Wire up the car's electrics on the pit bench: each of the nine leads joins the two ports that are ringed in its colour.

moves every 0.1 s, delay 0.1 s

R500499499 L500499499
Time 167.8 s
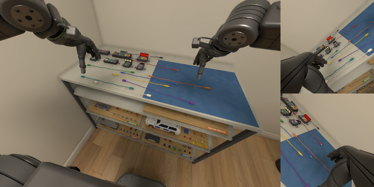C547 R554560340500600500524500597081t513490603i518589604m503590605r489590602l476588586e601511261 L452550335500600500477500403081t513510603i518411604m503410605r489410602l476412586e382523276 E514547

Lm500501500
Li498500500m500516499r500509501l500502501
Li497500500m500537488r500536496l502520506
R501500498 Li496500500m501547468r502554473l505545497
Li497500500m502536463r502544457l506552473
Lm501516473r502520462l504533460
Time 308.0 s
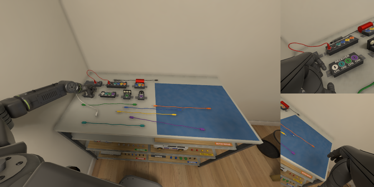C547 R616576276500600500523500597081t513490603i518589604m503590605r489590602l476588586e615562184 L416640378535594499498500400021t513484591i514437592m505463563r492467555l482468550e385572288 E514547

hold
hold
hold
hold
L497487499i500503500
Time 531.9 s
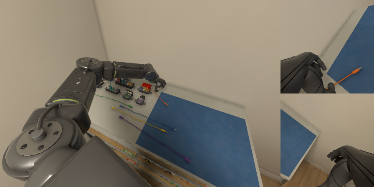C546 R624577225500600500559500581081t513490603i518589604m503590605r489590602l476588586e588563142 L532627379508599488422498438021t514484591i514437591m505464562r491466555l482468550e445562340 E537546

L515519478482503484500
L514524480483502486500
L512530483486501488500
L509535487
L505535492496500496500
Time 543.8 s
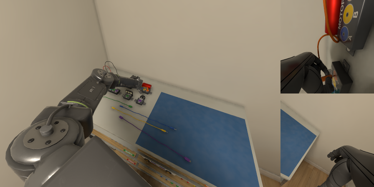C546 R624577226500600500559500581081t513490603i518589604m503590605r489590602l476588586e588563142 L476645423437568538455508411000t514471591i515454593m505462552r492463546l482464542e452573339 E537546

L498509498502500499500t505475482i507524478
L497509498501500499500t506472478i507526474
Lt507471476i508528470
Lr499501500
Lt508473477
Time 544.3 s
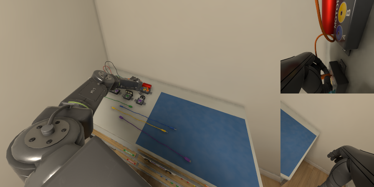C546 R624577226500600500559500581081t513490603i518589604m503590605r489590602l476588586e588563142 L476647422438568539456510411000t512467589i515451594m505462552r492463546l482464542e453575338 E537546

hold
L500503499500500500500
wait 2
L499502499t508475478m500500501l500500501
L500499499t506481486i507525479m500500503r500500501
L503494497t503496496i502510492m500502506r501502505l501501503
L506487496499500500500t502508501i500497498m500501506r500501505l501503506
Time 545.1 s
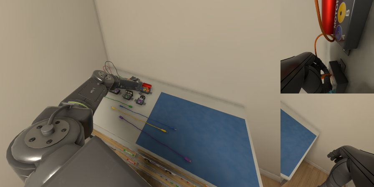C546 R624577226500600500559500581081t513490603i518589604m503590605r489590602l476588586e588563141 L476646422437568539456510411000t513468589i515451593m505464556r492465549l482465544e452574338 E537546

L508479496495500498500t502509501i500494498r500502507l501502504
L507474497491500496500t501510502i499493499m500500502r500501506
L504475499489501495500t500505501i499496500m500500502r500501503l500500501e492479504
L503479501489501495500t500501500i500499500m500500503r500500501l500500501
L501486501
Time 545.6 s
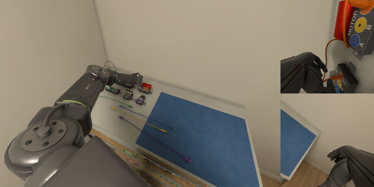C546 R624577225500600500559500581081t513490603i518589604m503590605r489590602l476588586e588563142 L479638421441574531455502411010t514477591i514445592m505464560r491467555l482467548e448567340 E537546

L501493501496500498500l500500501
Ll500500501
hold
hold
Lt500498500i500503500l501500501
Lt500495500i500505500
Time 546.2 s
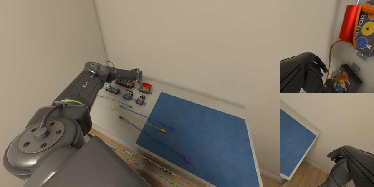C546 R624577225500600500559500581081t513490603i518589604m503590605r489590602l476588586e588563142 L479636421442576529455500411009t514476590i515445592m505464562r491467555l482467549e448566340 E537546

hold
Li501505500
Li501505500
Lt500499500i501505500
Lt500498500i500505500
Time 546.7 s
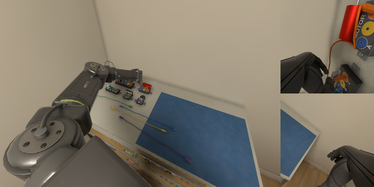C546 R624577225500600500559500581081t513490603i518589604m503590605r489590602l476588586e588563142 L479636421442576529455500411001t515471590i516452592m505464562r491466556l482467550e448566340 E537546

Lt500497500i500505500
Lt500496500
Lt500496500
L498499499t500496500
L495498500t500495500i500501499
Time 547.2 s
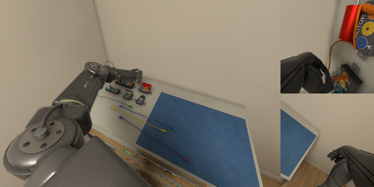C546 R624577225500600500559500581081t513490603i518589604m503590605r489590602l476588586e588563142 L479636421442576529455500410000t514467591i516457592m505464562r491466556l482467550e448566340 E537546

L492496502t501498499i501503498r500500499
L489497503t501498498m500500498r500500498l500500498
L489500504i501504498m500500497r500500497
L491505503t500498498l500500498
L495509501i500503498m500500498r500500498l500500498
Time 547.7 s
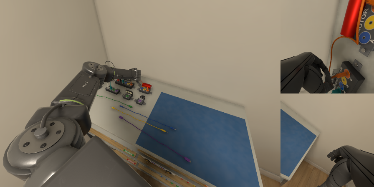C546 R624577225500600500559500581081t513490603i518589604m503590605r489590602l476588586e588563142 L476636423442576529455500410000t515466590i517458592m505464560r492467553l482467548e446566340 E537546

L498511500t501494497i501507496m500500498r500499498
L499513500t502489494i502511492m500500498l500500498
L498514500t503489494i503511492m500500497r500500498
L498514500r500500498l501499498
L498513500m500500497r500500498
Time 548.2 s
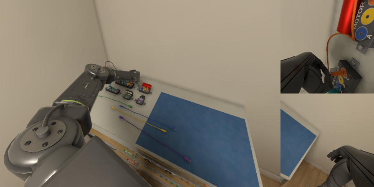C546 R624577226500600500559500581081t513490603i518589604m503590605r489590602l476588586e588563142 L475640424442576529456500410000t514466589i516459591m505463556r492466551l482467546e448568340 E537546

L498511500r500499498l500499498
Lm500499498r500499498
hold
Lm500499499r500499499l500499499
hold
L501500499t502491496i502508494
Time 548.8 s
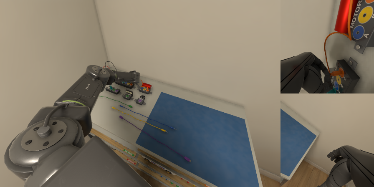C546 R624577226500600500559500581081t513490603i518589604m503590605r489590602l476588586e588563143 L475641424442576529456501410000t514466589i516459591m505462553r492464548l482465543e449569340 E537546

L505489497t501502501i500497499m500501504r500501503l501501503
L511475491499500499500t500513502i498484501m500501508l501503504
L517463483499500497500t500518502i497480501m500501505r500501506l501502506e484475502
L523461470497500494500
L528470458495500489500i499492500m500500503r500500504l500500503
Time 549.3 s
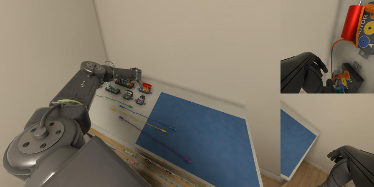C546 R624577225500600500559500581081t513490603i518589604m503590605r489590602l476588586e588563141 L480631418445579528455501411016t514481591i514440592m506464559r492466553l483467549e443562339 E537546

L531481449493500486500
L532487446492500484500
L533490446491500484500
L533491445491500484500e487492497
L532491445491500484500
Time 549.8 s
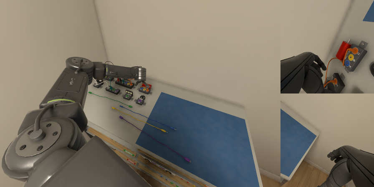C546 R624577225500600500559500581081t513490603i518589604m503590605r489590602l476588586e588563141 L495626396463591519455501411020t514483591i514438592m506464562r492466555l482467550e435559338 E537546

L533491444491500484500
L532492444490500484500
L533494444490500483500
L533498444491501483500
L533502444491501483500e502506500
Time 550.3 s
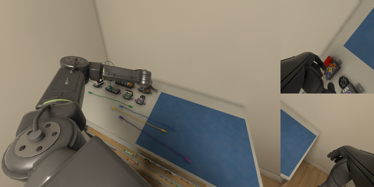C546 R624577226500600500559500581081t513490603i518589604m503590605r489590602l476588586e588563142 L511623371488599507455501411020t514484591i514438592m506464562r492466555l482467550e433558337 E537546

L532506445491500484500e505508501
L532509445491500484500e509509502
L532511445491500484500
L532513446491501484500
L532513446491501483500
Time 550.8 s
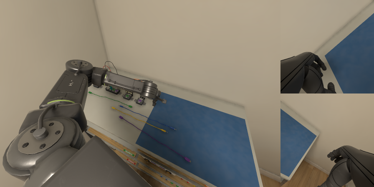C546 R624577226500600500559500581081t513490603i518589604m503590605r489590602l476588586e588563142 L524626350509600496455500411020t514484591i514438592m506464562r492466555l482467550e436563338 E537546

L531513446491501483500
L531512446491500483500e519524499
L531513446491500484500e521526498
L529517450492500485500e522528496
L525524458494501488500
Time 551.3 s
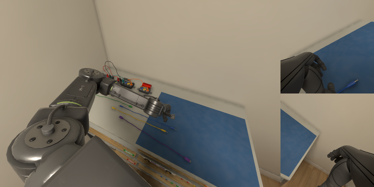C546 R624577226500600500559500581081t513490603i518589604m503590605r489590602l476588586e588563142 L539632327532593484454500411020t514484591i514438592m506464562r492466555l482467550e444574338 E537546

L518530470496501491500
L510534483
L504529493
L501518498
hold
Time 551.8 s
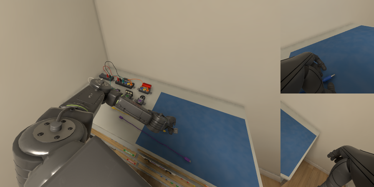C546 R624577226500600500559500581081t513490603i518589604m503590605r489590602l476588586e588563142 L544644319539590480453500412020t514484591i514438592m506464562r492466555l482467550e449584334 E537546

hold
hold
L495499502499495500500
L493499504499491500500
L493499504
L496500502500495500500
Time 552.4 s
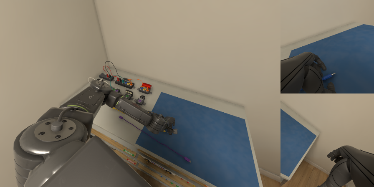C546 R624577226500600500559500581081t513490603i518589604m503590605r489590602l476588586e588563142 L543645320540590482459500409020t514484591i514438592m506464562r492466555l482467550e448585334 E537546

hold
hold
hold
L501507507500501500500t500497500i500503500e502499501
L503516513500503500500t501494500i501505500e503500501
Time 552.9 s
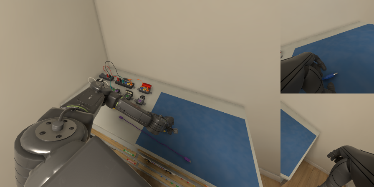C546 R624577226500600500559500581081t513490603i518589604m503590605r489590602l476588586e588563142 L543645321540590483461499408020t514483591i514438592m506464562r492466555l482467550e448585334 E537546

L504522516i501505500e504502500
L504523514500503499500e505505498
L502521509t500500499i500501500
L500517504i500503499
L499510501501500500500i500501500
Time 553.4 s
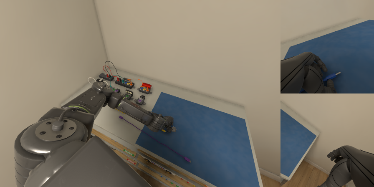C546 R624577226500600500559500581081t513490603i518589604m503590605r489590602l476588586e588563142 L545654326540590481458500409012t514478590i514444591m506464562r492466555l482467550e450587333 E537546

Lt500499499i500503499
Lt500499501i500499501
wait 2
Li499498501
Lt499495501i500504501
L499501500
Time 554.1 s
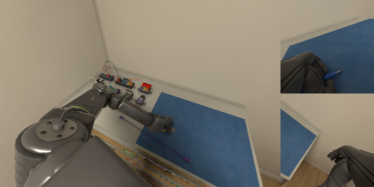C546 R624577226500600500559500581081t513490603i518589604m503590605r489590602l476588586e588563142 L545655326540590482458500409008t515476590i515446592m506464562r492466555l482467550e450588333 E537546

L499500500i501505500
Li501505500
Li501505500
Lt499498500i500505500
Lt499498500i500505500
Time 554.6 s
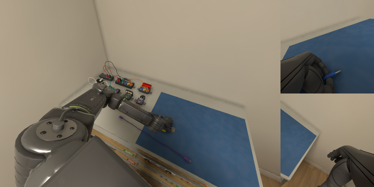C546 R624577226500600500559500581081t513490603i518589604m503590605r489590602l476588586e588563142 L545655326540590482458500409002t515473591i516453592m506464562r492466555l482467550e450588333 E537546

Lt500500499i500501499
Lt500498498i501503498m500500499r500500499l500500499
Lt500496498i501504497m500500497r500500497l500500498
Lt500497499i501503498
Li500502500m500500497l501500498
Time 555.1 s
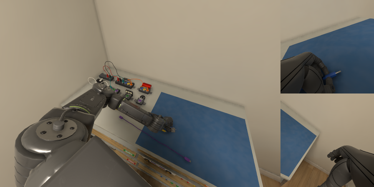C546 R624577226500600500559500581081t513490603i518589604m503590605r489590602l476588586e588563142 L545655326540590482458500409001t515472590i516454591m506463559r492466553l482467548e450588333 E537546

Lm500500497r500500498l500500498
hold
Li500503499l500499499
hold
L499498499t500496499i501504498
L499486499t501493497i502507496r500499499l500500499
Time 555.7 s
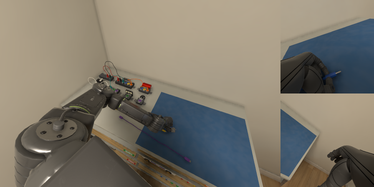C546 R624577226500600500559500581081t513490603i518589604m503590605r489590602l476588586e588563142 L545655326540590482458500409001t515472590i516454592m506463557r492466551l482466546e450588333 E537546

L500471500t501491496i502509495m500499498r500499498
L502456501500502500500t500495498i500505497m500500498l500500498
L504446501500505500500m500500498r499500498e497469513
L507439501501507501500t501493497i500505497m500500498r499499498l500499498e501464514
L508435502501508502500t501492497i501507496e502460514
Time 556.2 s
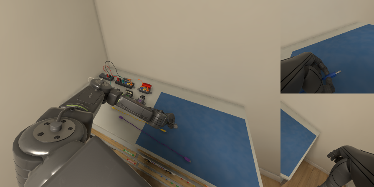C546 R624577226500600500559500581081t513490603i518589604m503590605r489590602l476588586e588563142 L546640326539590481455500411000t514472590i516455591m506463555r492465549l482466544e449578337 E537546

L510433502501509502500t502491496i502508495e503460512
L510432502501509502500t501490495i502509494m500499499e504460510
L510431502501509501500t501489494i502510493e505459508
L509430501501509501500t501493497i502507496r500500499
L509431501501510501500t501496498i501505497
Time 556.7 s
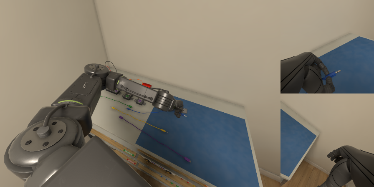C546 R624577226500600500559500581081t513490603i518589604m503590605r489590602l476588586e588563142 L550612327534591478445501417000t515471590i516455591m506462553r491464547l482465543e450562341 E537546

L510431501501510501500t501495498
L509432502501509502500t501493497i499506496
L509434502501509502500t501494497i500505497e508464500
L506440501501509502500e506468499
L504446500501509501500t501493497i501506496e504471498
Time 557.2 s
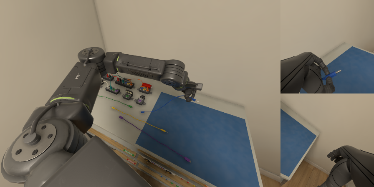C546 R624577226500600500559500581081t513490603i518589604m503590605r489590602l476588586e588563142 L555583328529593475434500425000t515472590i517455591m506462553r491464547l482465543e453546341 E537546

L502452500501509501500t501492496i501507495
L500456500501509501500t501495498i500505497
L499463500501509501500
L498472500502509501500
L498490502503506502500
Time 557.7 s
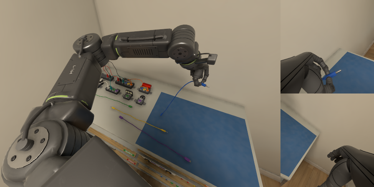C546 R624577226500600500559500581081t513490603i518589604m503590605r489590602l476588586e588563142 L555563328523594473424500436001t515472590i516455591m506462553r491464547l482465543e454539340 E537546

L497508503504503503500
L494525506504500504500
L491535510504499504500
L485538519504498504500
L481536525505498504500e482514501
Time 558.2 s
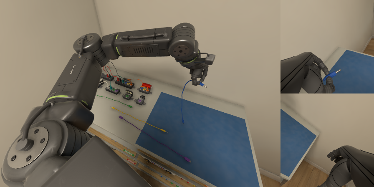C546 R624577226500600500559500581081t513490603i518589604m503590605r489590602l476588586e588563142 L553573332517596478422500437001t516472590i516455591m506462553r491464547l482465543e453542341 E537546

L483525521e485509500
L490512512e491504500
Li500504498e497501500
L499500500
hold
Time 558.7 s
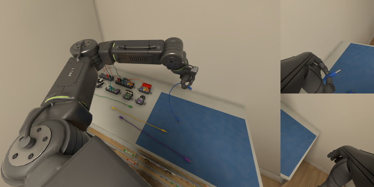C546 R624577225500600500559500581081t513490603i518589604m503590605r489590602l476588586e588563142 L549579337515597481423500436001t516472590i516455591m506462553r491464547l482465543e449544341 E537546

Lt500494497i501506497
L492505509501500501500
L482515524502499502500
L472525539504499503500
L466530547505498504500
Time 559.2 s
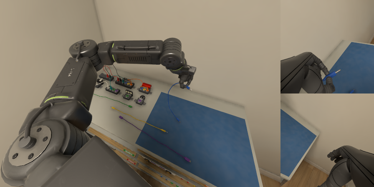C546 R624577226500600500559500581081t513490603i518589604m503590605r489590602l476588586e588563142 L546582342514598483424499436000t515471590i516455592m506462553r491464547l482465543e445546341 E537546

L464532549505498504500t501492497i502507496e473510495
Re501500501 L464532550505498504500t501491496i502508495
L465532548506499505500t501490495i501509494
L466530546508499506500t501489494i499511493
L467530543511499509500t502487493i498511492
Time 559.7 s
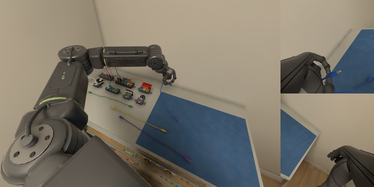C546 R624577226500600500559500581081t513490603i518589604m503590605r489590602l476588586e588563142 L532596363508599490425499434000t514471590i520455592m506462553r491464547l482465543e435550338 E537546

L468529540514499512500t503487493i500512492
L468529537516499515500
L469529536518499516500
L469529535518499516500
L469529535518499516500
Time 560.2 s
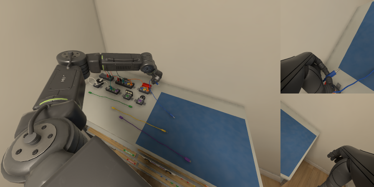C546 R624577225500600500559500581081t513490603i518589604m503590605r489590602l476588586e588563142 L518609381489599511426499433000t515471590i516455592m506462553r491464547l482465543e434554338 E537546

L469529535518499516500
L470529535519499516500
L470530535519499517500
L470530535519499517500
L471530534518499516500
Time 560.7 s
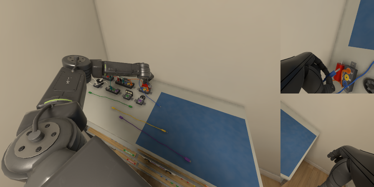C546 R624577225500600500559500581081t513490603i518589604m503590605r489590602l476588586e588563142 L504621397466587535427499432000t515471590i516455592m506462553r491464547l482465543e436559338 E537546

L475530532518500515500e515515502
L481531528514500512500
L490530524509500507500
L498527520
L504523517
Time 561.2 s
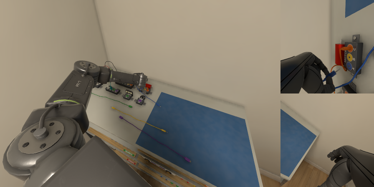C546 R624577225500600500559500581081t513490603i518589604m503590605r489590602l476588586e588563142 L495634410452571551427499431000t515471590i516455592m506462553r491464547l482465543e443566339 E537546

L506516512
L504508507
Lt501489495i502510494
L500500500t501493497i502507496
Lt501494498i501506497
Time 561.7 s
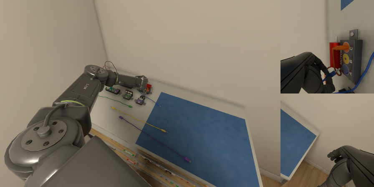C546 R624577225500600500559500581081t513490603i518589604m503590605r489590602l476588586e588563142 L496639414452571551427500431000t515471590i516455592m506462553r491464547l482465543e447569339 E537546

hold
Lt501494497i499506496
hold
hold
hold
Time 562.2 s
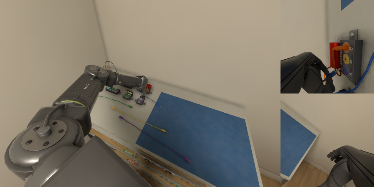C546 R624577225500600500559500581081t513490603i518589604m503590605r489590602l476588586e588563142 L497639414452571551427500431000t516472591i516455592m506462553r491464547l482465543e447569339 E537546

hold
hold
hold
hold
hold
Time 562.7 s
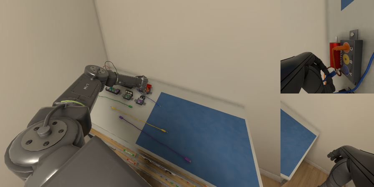C546 R624577225500600500559500581081t513490603i518589604m503590605r489590602l476588586e588563142 L497639414452571551427500431000t516472591i516455592m506462553r491464547l482465543e447569339 E537546

hold
hold
hold
hold
L497503500
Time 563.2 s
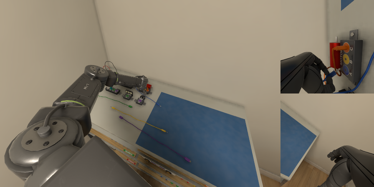C546 R624577225500600500559500581081t513490603i518589604m503590605r489590602l476588586e588563142 L497639414452571551427500431000t516472591i516455592m506462553r491464547l482465543e447569339 E537546

L496507500
L495509499t500495498i501505497
L495508499
L496506501m500500501
L497505504i501504497r500500501
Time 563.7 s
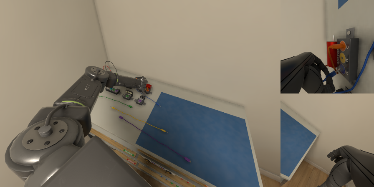C546 R624577225500600500559500581081t513490603i518589604m503590605r489590602l476588586e588563142 L495642415452571551427500431000t515472591i516455592m506462553r491464547l482465543e447570339 E537546

L498503505l500500501
L499503504
L500502501m500501501
L500502499
L501501498
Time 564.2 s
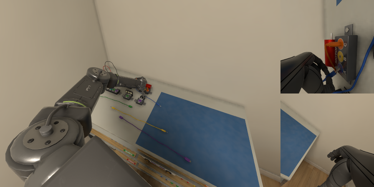C546 R624577225500600500559500581081t513490603i518589604m503590605r489590602l476588586e588563142 L495644416452571551427500431000t515471591i516455592m506463554r491464548l481465544e449571339 E537546

L501501497
L501499496
L502498495
L503497495
L504497495t502495498i501506497
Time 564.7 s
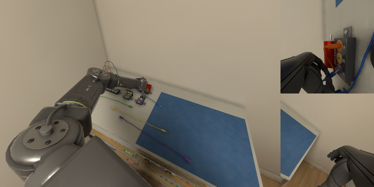C546 R624577225500600500559500581081t513490603i518589604m503590605r489590602l476588586e588563142 L496644415452571551427500431000t514471590i516455592m506463554r491464548l481465544e449571339 E537546

L504498495i501505497
L504498494i501506497m500499499
L504499493t502494497i501507496r500500499l501500499
L504500493t502493497i501508495
Lm500500499
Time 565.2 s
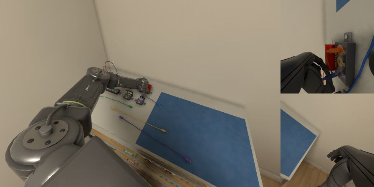C546 R624577225500600500559500581081t513490603i518589604m503590605r489590602l476588586e588563142 L498643412452571551427500431001t515472591i518455592m506462554r491464547l482465543e449571339 E537546

Lt499495498i498505497
L500500499m500501500r500500501l500500501
Lt500495498m500500501
hold
hold
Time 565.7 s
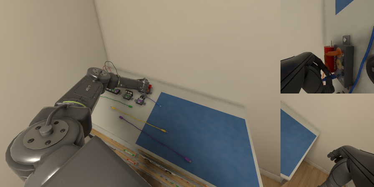C546 R624577225500600500559500581081t513490603i518589604m503590605r489590602l476588586e588563142 L499643412452571551427500431001t514472591i516455592m506463554r491464548l482465544e449571339 E537546

hold
L500501499502500502500t501494497i501506497
L500503498503500502500
L500503497503500502500t501493497r500500499e505501500
L500503498t501492496i501507496m500500499l500500499
